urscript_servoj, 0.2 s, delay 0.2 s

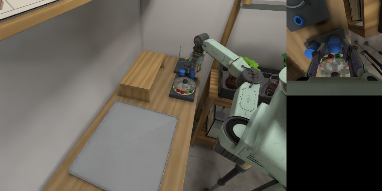R joints 84 102 -83 68 -81 100 72, 630 -468 101, 0 1 -100, -100 -5 0, 50. Torso joints 618. Base. Camera 295 427 762, 49 -51 -71, -74 -67 -3
servoj([1.4687, 1.7818, -1.4561, 1.1859, -1.4097, 1.7532, 1.2653])
rq_move(149)
set_torso([0.618])
set_base([0.000, 0.000, 0.0000])

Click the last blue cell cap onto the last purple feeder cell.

servoj([1.4601, 1.8121, -1.4407, 1.1592, -1.3917, 1.7828, 1.2551])
